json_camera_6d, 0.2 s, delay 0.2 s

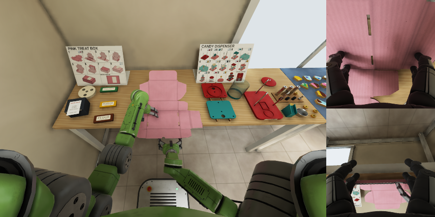R 43 212 788, 0 -17 99, -100 0 0, 110, tips 18 -63 146, 18 63 146, -18 63 146, -18 -63 147. L -127 42 874, -2 39 92, -100 0 -2, 126, tips 18 83 141, 18 -86 139, -18 -83 142, -18 83 141. Base. Head 0 55. Camera 1601, 0 -58 -82
{"right": {"position": [0.043, 0.212, 0.788], "rotation": [0.000, 0.986, 0.169, -1.000, 0.001, -0.002], "gripper": 0.110, "thumb": [0.018, -0.063, 0.146], "index": [0.018, 0.063, 0.146], "middle": [-0.018, 0.063, 0.146], "ring": [-0.018, -0.063, 0.147]}, "left": {"position": [-0.127, 0.042, 0.874], "rotation": [0.006, 0.921, -0.389, -1.000, -0.001, -0.017], "gripper": 0.126, "thumb": [0.018, 0.083, 0.141], "index": [0.018, -0.086, 0.139], "middle": [-0.018, -0.083, 0.142], "ring": [-0.018, 0.083, 0.141]}, "base": [0.000, 0.000, 0.000], "head": [0.001, 0.959]}

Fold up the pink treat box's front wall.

{"right": {"position": [0.042, 0.178, 0.764], "rotation": [-0.002, 0.986, 0.169, -1.000, -0.002, -0.003], "gripper": 0.110, "thumb": [0.019, -0.063, 0.146], "index": [0.018, 0.064, 0.146], "middle": [-0.018, 0.063, 0.146], "ring": [-0.018, -0.063, 0.147]}, "left": {"position": [-0.127, 0.049, 0.879], "rotation": [-0.003, 0.919, -0.394, -0.999, -0.018, -0.035], "gripper": 0.126, "thumb": [0.018, 0.083, 0.142], "index": [0.018, -0.079, 0.144], "middle": [-0.018, -0.083, 0.141], "ring": [-0.018, 0.084, 0.141]}, "base": [0.000, 0.000, 0.000], "head": [0.001, 0.959]}
